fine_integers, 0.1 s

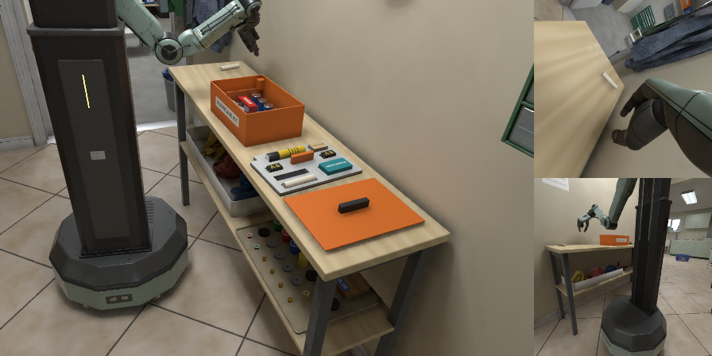R 224 -609 956, 10 -41 -91, 97 23 0, 18, tips 19 30 148, 20 83 150, 8 52 89, -13 48 80. Base. Camera -1494 -256 1471, 81 -21 -55, -22 -97 6
22363,-60949,95568,17203,21760,-3826,1840,1947,2989,14833,2022,8262,15029,818,5217,8936,-1332,4815,7973,0,0,0

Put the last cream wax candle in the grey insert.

22304,-60903,95603,17193,21739,-3817,1829,1961,2971,14836,2010,8237,15023,813,5228,8959,-1342,4808,7918,3382,125,823
